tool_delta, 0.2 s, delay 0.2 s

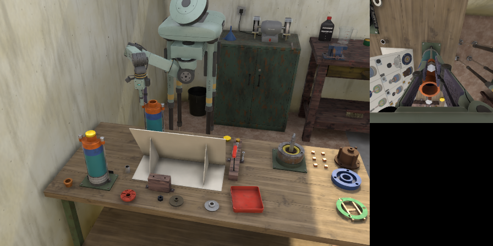R -237 857 1593, 0 100 0, 15 0 99, 17. Base. Camera 1142, 0 53 85, 100 0 0

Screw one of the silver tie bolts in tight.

R499502500500500575490 B500500500
